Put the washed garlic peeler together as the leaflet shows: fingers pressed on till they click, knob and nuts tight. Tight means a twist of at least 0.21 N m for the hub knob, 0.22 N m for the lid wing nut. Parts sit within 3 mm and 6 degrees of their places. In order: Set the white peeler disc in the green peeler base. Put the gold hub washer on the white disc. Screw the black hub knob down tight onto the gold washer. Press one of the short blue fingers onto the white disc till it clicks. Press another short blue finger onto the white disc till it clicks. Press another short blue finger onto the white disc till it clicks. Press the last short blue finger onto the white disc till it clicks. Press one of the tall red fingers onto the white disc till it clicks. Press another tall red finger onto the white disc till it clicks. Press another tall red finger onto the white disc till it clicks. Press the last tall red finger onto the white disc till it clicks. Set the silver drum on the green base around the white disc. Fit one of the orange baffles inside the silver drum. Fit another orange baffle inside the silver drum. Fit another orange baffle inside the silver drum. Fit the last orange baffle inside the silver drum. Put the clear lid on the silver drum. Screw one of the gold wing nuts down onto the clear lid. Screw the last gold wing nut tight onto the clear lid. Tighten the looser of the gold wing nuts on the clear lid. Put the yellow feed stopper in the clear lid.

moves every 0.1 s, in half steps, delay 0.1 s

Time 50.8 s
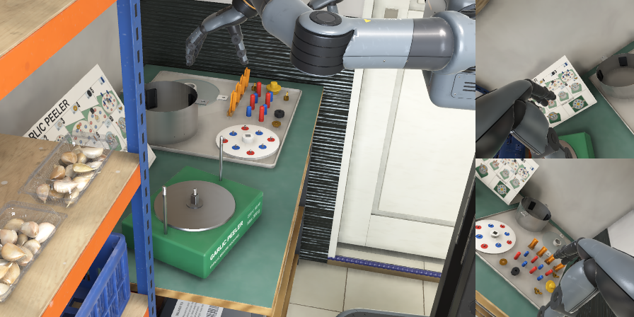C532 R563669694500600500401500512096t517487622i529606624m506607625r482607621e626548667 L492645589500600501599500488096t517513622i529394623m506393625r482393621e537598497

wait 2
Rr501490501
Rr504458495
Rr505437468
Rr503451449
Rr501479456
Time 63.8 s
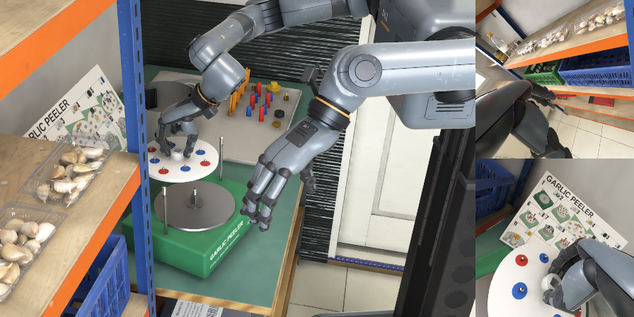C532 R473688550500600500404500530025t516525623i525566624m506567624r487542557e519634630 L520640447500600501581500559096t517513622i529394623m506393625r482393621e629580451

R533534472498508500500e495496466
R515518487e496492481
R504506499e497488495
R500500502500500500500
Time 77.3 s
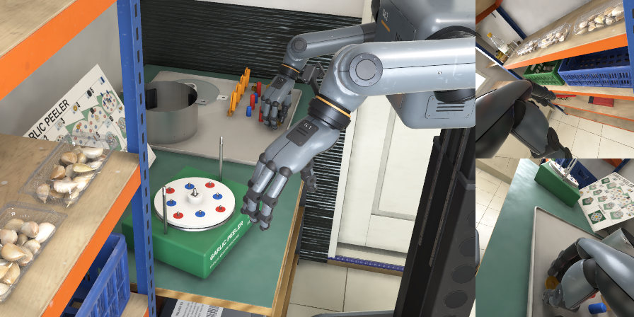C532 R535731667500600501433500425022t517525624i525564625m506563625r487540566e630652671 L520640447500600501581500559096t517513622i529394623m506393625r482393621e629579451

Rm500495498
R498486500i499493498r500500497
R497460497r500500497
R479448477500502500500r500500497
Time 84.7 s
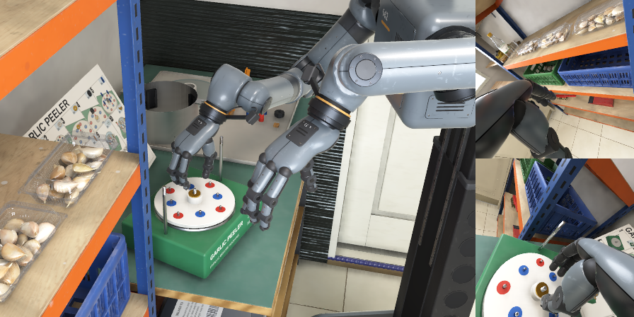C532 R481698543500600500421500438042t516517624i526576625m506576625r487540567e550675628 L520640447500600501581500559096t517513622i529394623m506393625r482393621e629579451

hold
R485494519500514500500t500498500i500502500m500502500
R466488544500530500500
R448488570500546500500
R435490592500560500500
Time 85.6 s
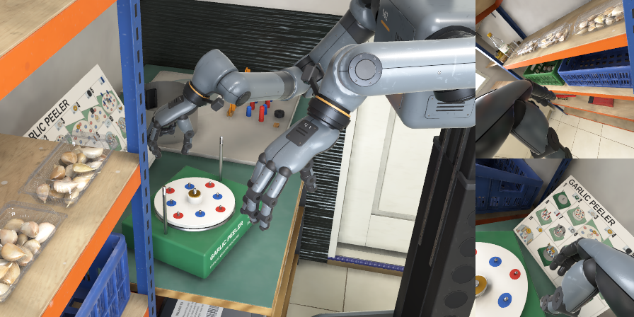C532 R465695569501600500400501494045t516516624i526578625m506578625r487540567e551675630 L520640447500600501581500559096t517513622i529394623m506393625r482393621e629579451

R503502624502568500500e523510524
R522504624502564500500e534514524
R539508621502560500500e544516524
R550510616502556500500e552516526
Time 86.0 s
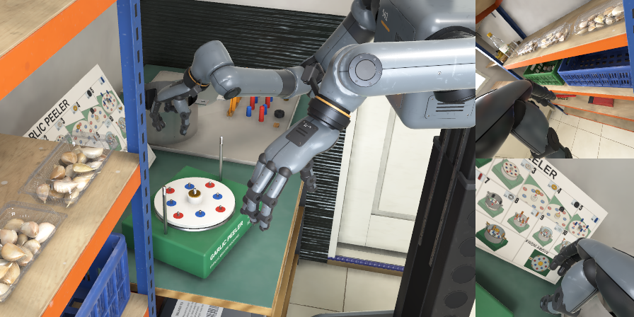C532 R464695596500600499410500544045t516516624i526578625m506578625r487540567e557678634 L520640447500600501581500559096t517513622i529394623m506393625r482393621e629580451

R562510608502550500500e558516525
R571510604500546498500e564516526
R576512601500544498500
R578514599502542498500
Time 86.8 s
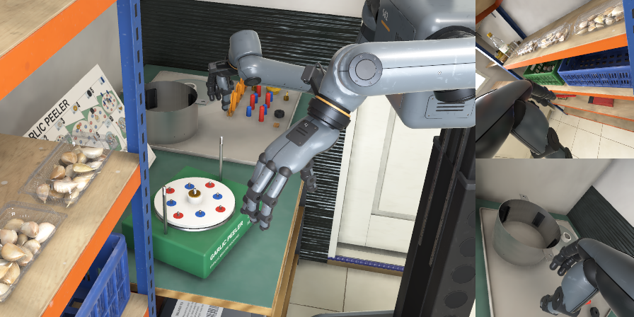C532 R497701644499600499462501593045t516516624i526578625m506578625r487540567e591683645 L520640447500600501581500559096t517513622i529394623m506393625r482393621e629579451

R588530585502534498500e586492509
R590530583500532498500e584490502
R590530583500532500500e583486496
R589530581500532500500e577484493
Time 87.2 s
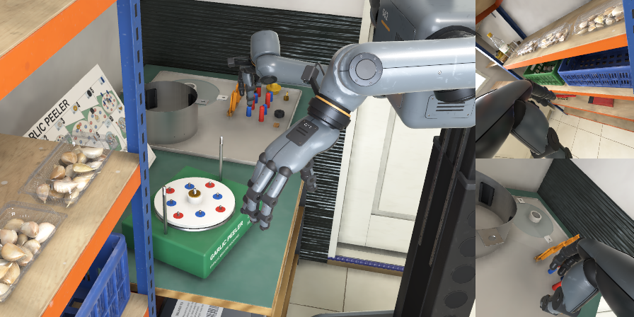C532 R517707663500600499487500599046t516516624i526578625m506578625r487540567e610681645 L520640447500600501581500559096t517513622i529394623m506393625r482393621e629580451

R587530581502530498500
R582530575502528498500
R558532554500520500500
R532532530500512500500
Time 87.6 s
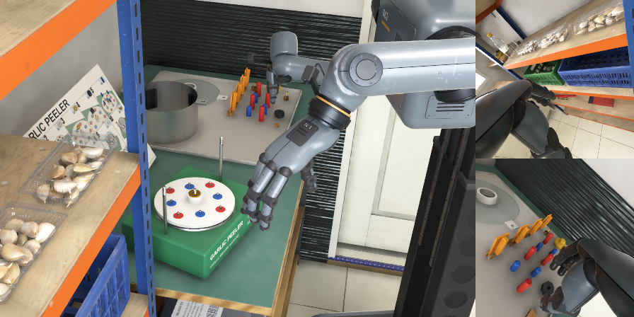C532 R535714680500600500509500600046t516516624i526578625m506578625r487540567e623678642 L520640447500600501581500559096t517513622i529394623m506393625r482393621e629580451

R512522511
R502510502
hold
hold
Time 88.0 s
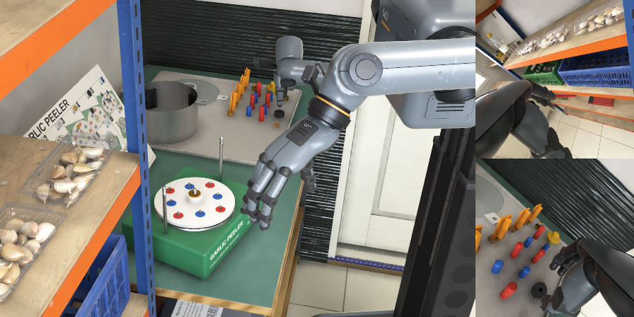C532 R538718682500600500512500599046t516516624i526578625m506578625r487540567e624678642 L520640447500600501581500559096t517513622i529394623m506393625r482393621e629580451

hold
R500518500
R498536500e500498502
R498542500500500498500
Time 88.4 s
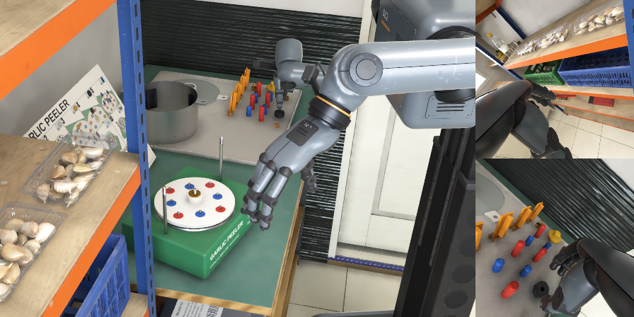C532 R537722682500600500512500599046t516516624i526578625m506578625r487540567e624677642 L520640447500600501581500559096t517513622i529394623m506393625r482393621e629579451

R500542502
R500538500
R500530498
R500518500
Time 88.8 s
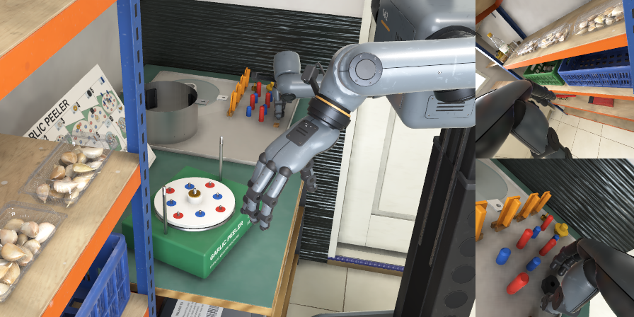C532 R537730682501600500512500599046t516516624i526578625m506578625r487540567e623678641 L520640447500600501581500559096t517513622i529394623m506393625r482393621e629579451

hold
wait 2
Rt501506500i499494500m500494500
hold
Rt500506500i499494500m500494500
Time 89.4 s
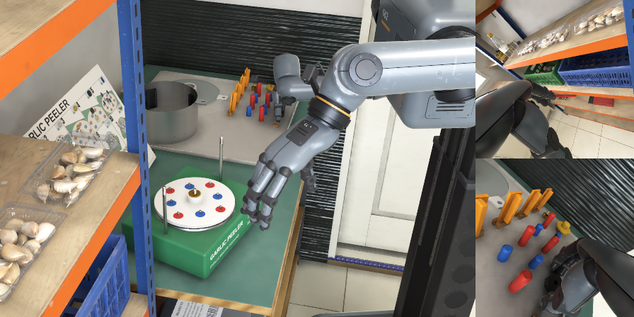C532 R537731682500600500512500599040t517518624i526574625m506575625r487540567e623678641 L520640447500600501581500559096t517513622i529394623m506393625r482393621e629579451

Rt500505500i499494500m500494500
Rt500505500i499494500m500494500
Rt500505500i499494500m500494500
Rt500502500i499493500m500494500
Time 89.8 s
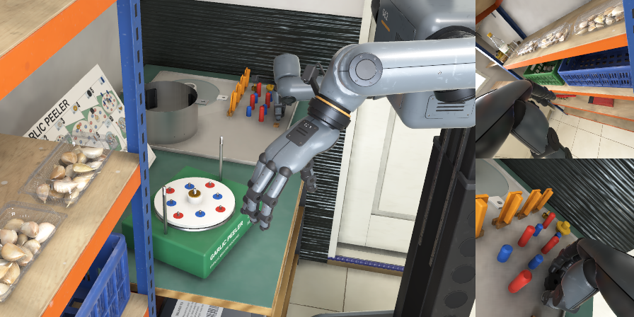C532 R537731682500600500512500599028t517524624i525568625m506568625r487540567e623678641 L520640447500600501581500559096t517513622i529394623m506393625r482393621e629579451

Rt501508498i500495498m500496498
Rt502522493i499490496m500491495r500500498
Rt504535487i499485494m500486493r500500497
R500486498t504536485i499483494m500484493r500500497
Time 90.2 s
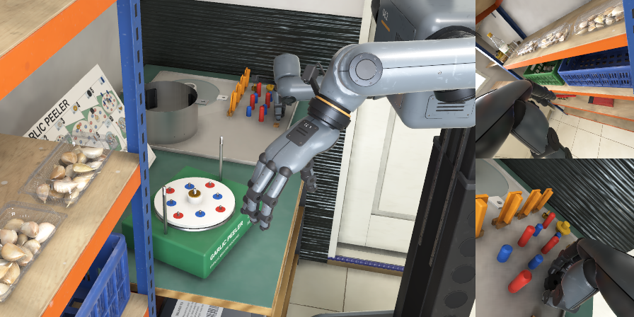C532 R537731682500600500512500599023t517526624i525565625m506565624r487540565e623678641 L520640447500600501581500559096t517513622i529394623m506393625r482393621e629579451

R497460497500498500500t504535486i498481494m500483493r500500497
R478438487500490500500r500500497e493498515
R450426468500478500500i498481493r500500497e474502525
R426430453500468500500t504528490i499484495m500486494r500500497e455508529
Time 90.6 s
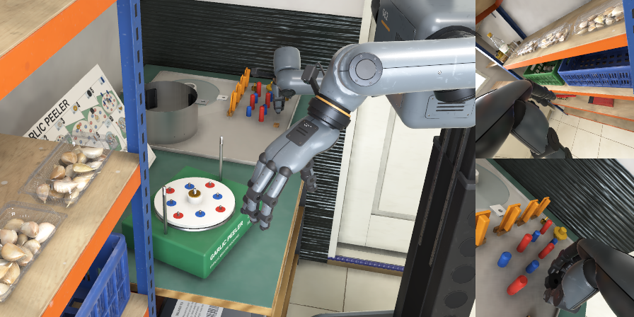C532 R534721680500600500506500600022t516527623i525565625m506566624r487540561e621678644 L520640447500600501581500559096t517513622i529394623m506393625r482393621e629579451

R412442444500462500500t504525492i499486495m500488495e443510528
R405452438500458500500t504527491i499485495m500487495r500501497e432510528
R404456436500456500500e427508525
R406458436500456500500t504529490m500486494e423504522
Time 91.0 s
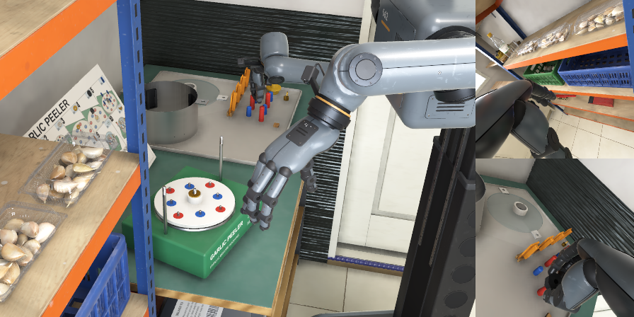C532 R517710669500600501481500598022t516526623i525565625m506566624r487541558e611680648 L520640447500600501581500559096t517513622i529394623m506393625r482393621e629580451

R406458436500456500500t505532487i499483494m500484493r500501499e420500517
R406460434498456502500t506535485i498481493m500483492e419498513
R407464428498452502500r500501499
R410474425500448502500t505535486
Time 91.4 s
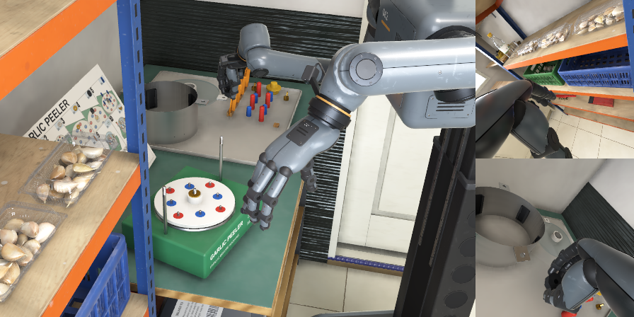C532 R496701655501600501449500586022t516527623i525565625m506565624r487542557e593680652 L520640447500600501581500559096t517513622i529394623m506393625r482393621e629579451

R411482419500446502500m500483493
R412486415498444500500
R413488413498440502500
R420490409498436502500e434480502
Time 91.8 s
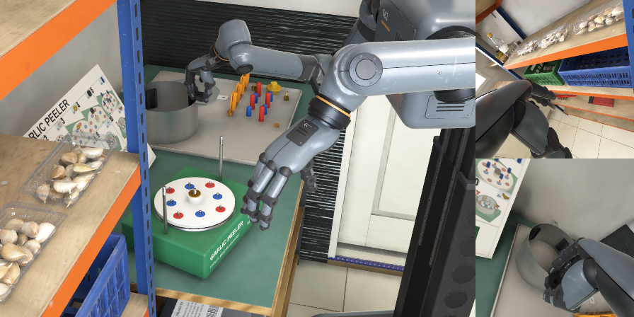C532 R474696635501600501416500554022t516527623i525565625m506565624r486543556e572677652 L520640447500600501581500559096t517513622i529394623m506393625r482393621e629579451

R429490402500434502500e436476500
R439490398500430502500
R452492393498426502500
R467494390498424502500
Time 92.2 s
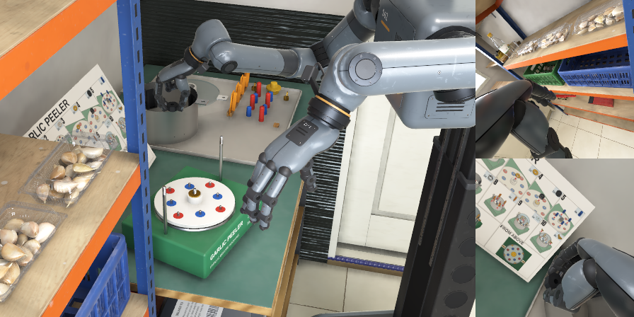C532 R460694616501600502401500513022t516527623i525565625m506565624r486543556e561673652 L520640447500600500581500559096t517513622i529394623m506393625r482393621e629579451

R483496390498424502500
R501500392496424499500
R518500391496424499500
R531502390498424502500
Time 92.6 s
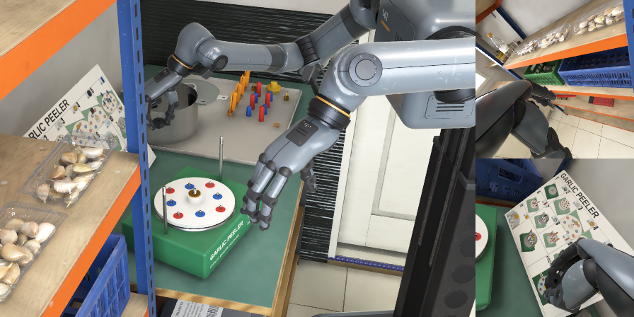C532 R456693592500600502410501456022t516527623i525565625m506565624r486543556e550668649 L520640447500600501581500559096t517513622i529394623m506393625r482393621e629579451

R541502390498426502500
R550504392498426500500
R561506393498426498500
R566506396498428498500
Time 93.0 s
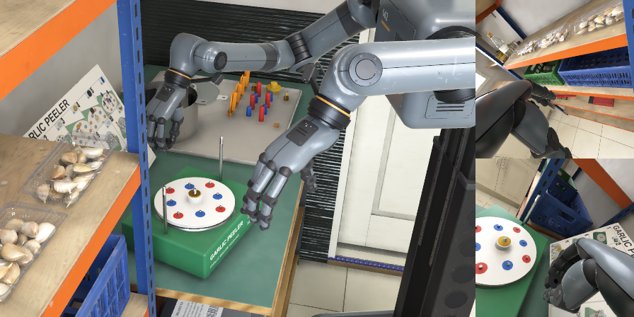C532 R464693568499600501448501414022t516527623i525565625m506565624r486543556e543664644 L520640447500600501581500559096t517513622i529394623m506393625r482393621e629579451

R571506401496432499500
R563508418496444499500
R543512444498460498500
R523512468498478498500
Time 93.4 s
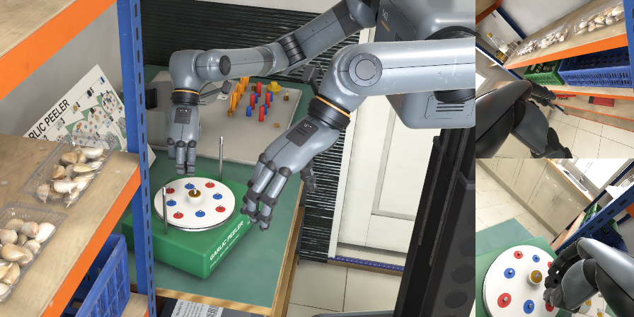C532 R478695547499600500496500400022t516527623i525565625m506565624r486543556e537662635 L520640447500600501581500559096t517513622i529394623m506393625r482393621e629579451

R511510488
R502504498500498500500
R500502502500500500500
hold
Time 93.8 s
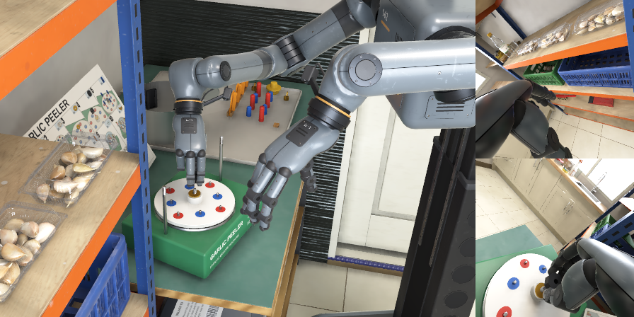C532 R481697543500600500506500400022t516527623i525565625m506565624r486543556e536662632 L520640447500600501581500559096t517513622i529394623m506393625r482393621e629579451

Rt506535486
hold
R500504500
R500514500
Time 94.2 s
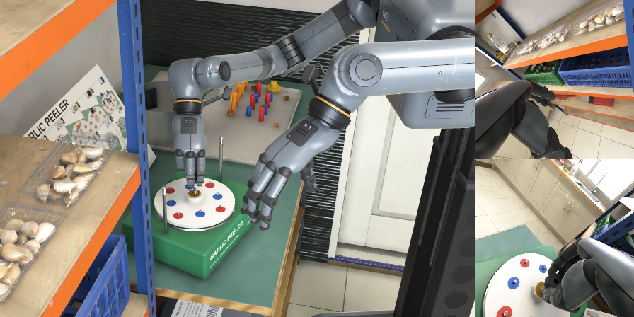C532 R481697543500600500506500400022t517527623i525565625m506565624r486543556e536662632 L520640447500600501581500559096t517513622i529394623m506393625r482393621e629579451

R500520500
R500520500
R500514500
R500510502
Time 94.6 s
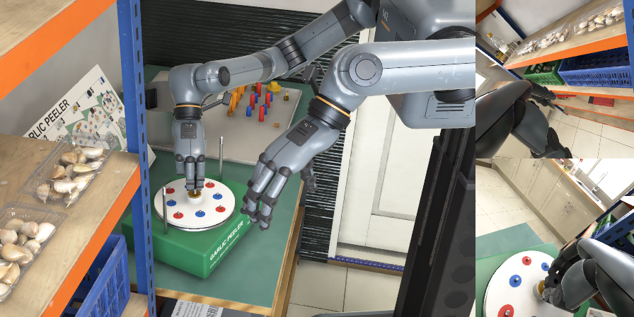C532 R481701543500600500506500400022t517527623i525565625m506565624r486543556e537663632 L520640447500600501581500559096t517513622i529394623m506393625r482393621e629579451

hold
R500502502
R502502502
R504502501
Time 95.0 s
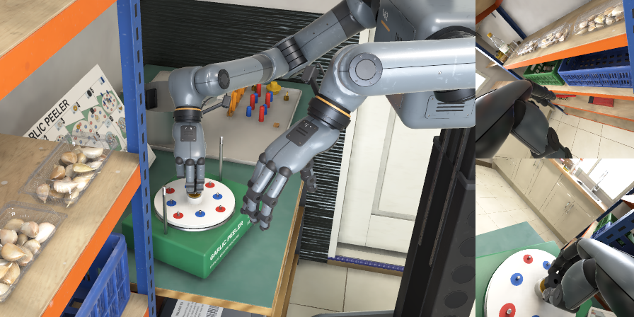C532 R481702544500600500506500400022t517527623i525565625m506565624r486543556e537663632 L520640447500600501581500559096t517513622i529394623m506393625r482393621e629579451

hold
R500502498
hold
R498502498
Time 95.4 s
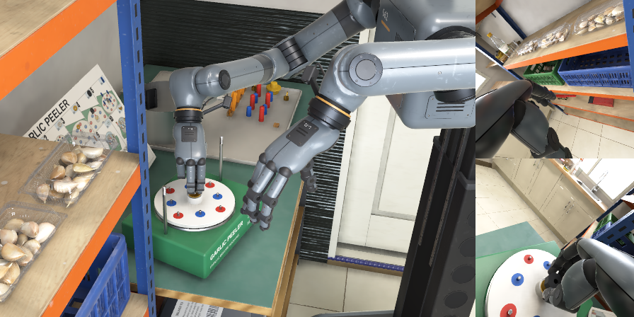C532 R481703543500600500506500400022t517527623i525565625m506565624r486543556e537664632 L520640447500600501581500559096t517513622i529394623m506393625r482393621e629579451

hold
R500500500
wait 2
R500502500
R500506500
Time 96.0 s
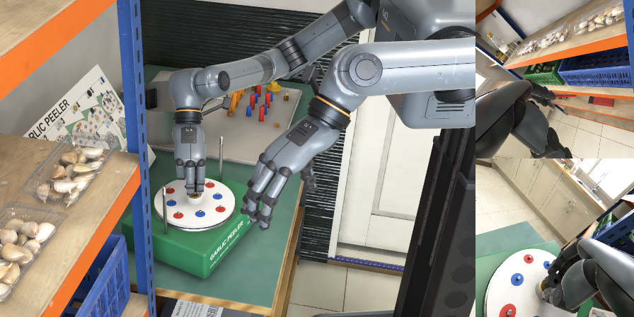C532 R481703543500600500506500400022t517527623i525565625m506565624r486543556e537664631 L520640447500600501581500559096t517513622i529394623m506393625r482393621e629579451

R500506500
R500504498500504500500
R502502498500528500500
R502502498500556500500
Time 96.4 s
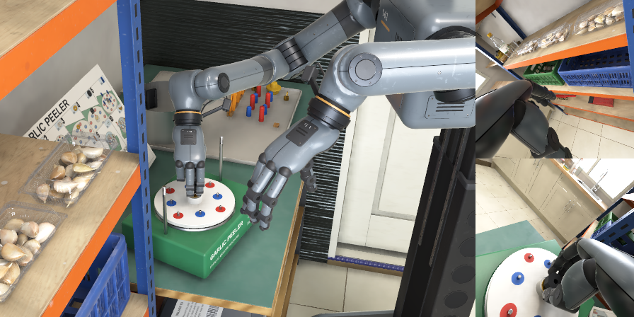C532 R481704543500600500504500400022t517526623i525565625m506565624r486543556e538664631 L520640447500600501581500559096t517513622i529394623m506393625r482393621e629579451

R502502498500568500500
R502502498500568502500e548540496
R502502498500568502500
R502502498500566500500
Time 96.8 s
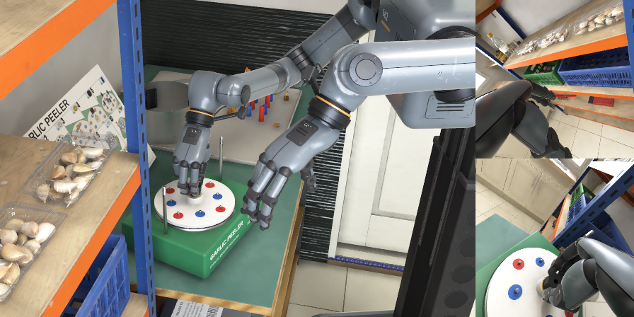C532 R481704543499600500454500411022t517527623i525565625m506565625r486543556e548673632 L520640447500600501581500559096t517513622i529394623m506393625r482393621e629579451

R502500498500542500500
hold
hold
R502500498t504527491i499485495m500487495
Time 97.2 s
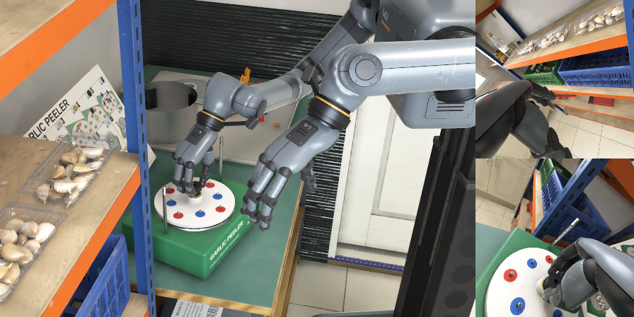C532 R481704543499600500433500425022t517527623i525565625m506565625r486543556e551675630 L520640447500600501581500559096t517513622i529394623m506393625r482393621e629579451

R500500498t501509498i500495499m500495499
R495498493t500499500i500501500m500501500
R490498488t500499500
R485496484t500500499i500503500m500503500
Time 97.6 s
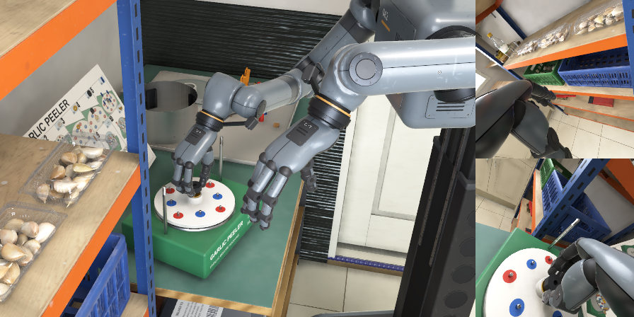C532 R481704542499600500434500425027t516522624i525565625m506565625r486543556e551675629 L520640447500600501581500559096t517513622i529394623m506393625r482393621e629579451

R483496484t501502499i500503500m500503500
R493496476498494500500t501503499i501506500m500506500r500499502
R503498470498488500500t501502499i501510500m500510500r500499505
R500498465500484500500t502505499i501509500m500509500r500498506
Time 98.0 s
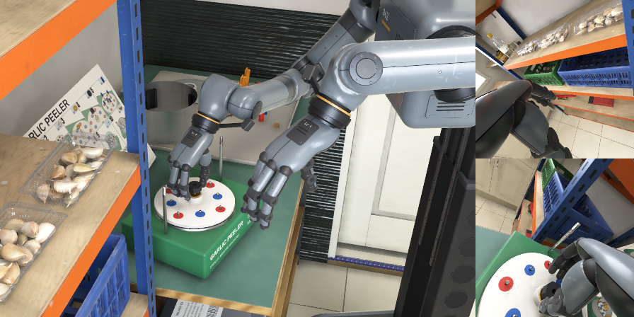C532 R480704538500600500437500423046t516510624i526573625m506573625r487542558e548674626 L520640448500600500581500559096t517513622i529394623m506393625r482393621e629579451

R489498465500484500500t501507499r500498506
R479498473500484502500t500510500r500499505
R470498487500484502500t498512500r500500504
R468500505500484500500t496510500
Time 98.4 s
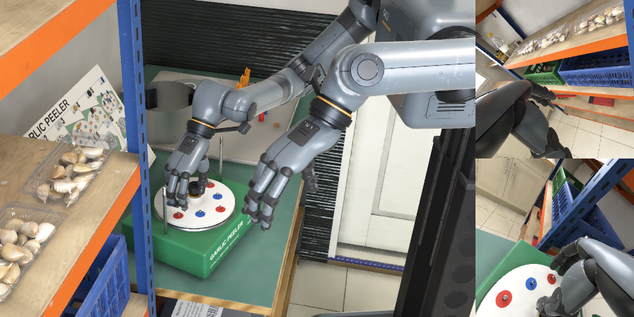C532 R478704532500600500446500416048t521514624i526578625m506578625r487540565e544672623 L521640447499600501581500559096t517513622i529394623m506393625r482393621e629579451

R471502520500484500500t494504499
R483502531500486500500t494499500 L497498505
R496502536500486500500t495495500
R511502533500484500500t496490501
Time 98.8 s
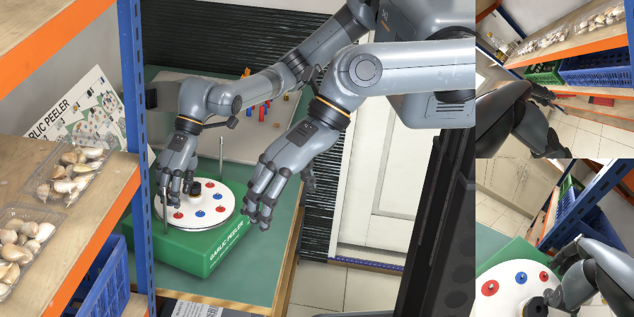C532 R474703536500600500456500410034t515528622i526578625m506578625r487540566e540668625 L520640447500600501581500559096t517513622i529394623m506393625r482393621e629579451

R525504528500484500500t499487502 L502500502
R536506514500484500500t502484502
R541504501500484498500t504485501 L504498501
R537500482500484498500t507492501 L507498497
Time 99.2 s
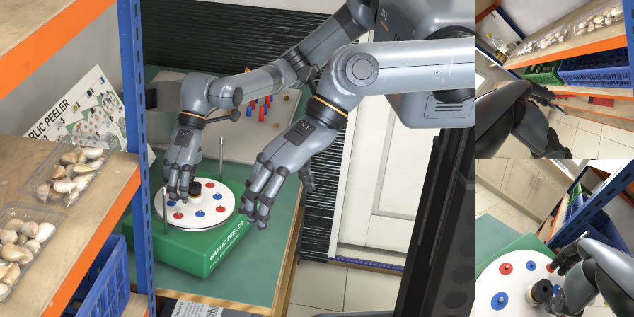C532 R479704540500600500468500405051t511511623i526578625m506578625r487540566e542669629 L520640448500600500581500559096t517513622i529394623m506393625r482393621e628579451

R527500471500486500500t508498501
R514500466500486500500t507503501
R499500467500484500500t506507500
R485500474500484500500t503511500
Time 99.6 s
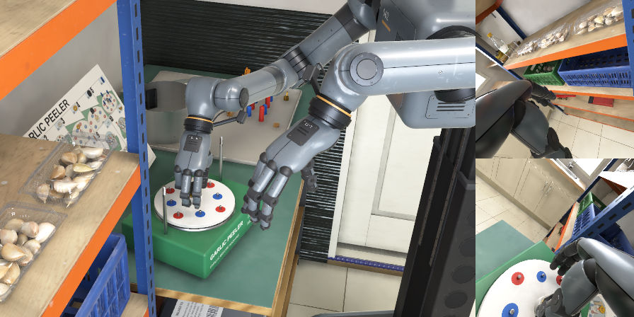C532 R483704534500600501477500403058t519503624i526578625m506578625r487540566e541668627 L521640447500600501581500559096t517513622i529394623m506393625r482393621e629579451

R475500484500486500500t499513500
R470502497500484500500t497512500
R466502513500484502500t494509499
R476502527500484500500t493502500
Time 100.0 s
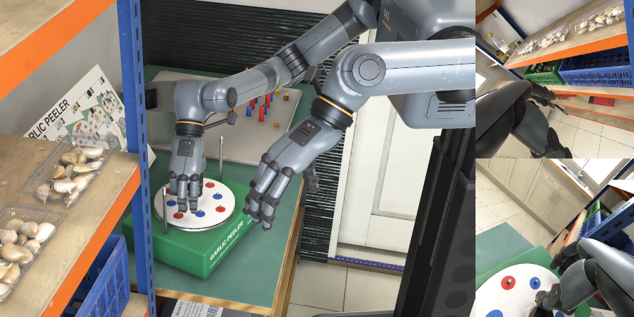C532 R479703531500600500490500401039t525523623i526578625m506578625r487540566e536664622 L521640446499600501581500559096t517513622i529394623m506393625r482393621e629579451

R487504538500484500500t492496500 L495500505
R503504542500484500500t490490501 L496498507
R518506539500484500500t492484502
R528508529500486498500t497479503
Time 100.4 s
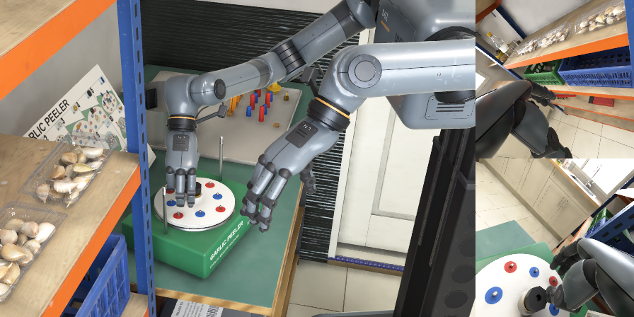C532 R478703536499600500501500400029t513532620i526578625m506578625r487540566e535662625 L520640447500600501581500559096t517513622i529394623m506393625r482393621e629579451

R537510518500486498500t503475503
R542508503502484498500t509477502
R540502484500484498500t513489501
R523498468500486500500t509499501 L507498497
